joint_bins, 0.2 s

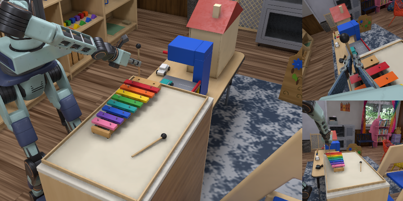R joints 34 72 61 131 124 -3 -39, 330 349 139, -8 81 -58, 100 10 0, 6. Torso joints 387. Camera 1306 -585 888, -56 59 -58, 73 69 0

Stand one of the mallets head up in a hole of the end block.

131 131 129 127 127 125 127 0 128
